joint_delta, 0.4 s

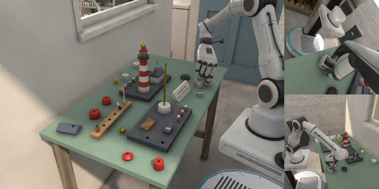R joints 33 29 94 -21 113 145, 464 -196 38, 14 15 -98, -73 68 0, 28, tips 21 32 176, 21 101 178, 9 62 104, -14 57 93, -30 55 84. Torso joints 410. Base. Camera -68 939 666, 57 -64 -51, -76 -65 -2

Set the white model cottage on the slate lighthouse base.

R500500500500500500482t501516497i502486497m500500492r500500493l501501495 B500500500
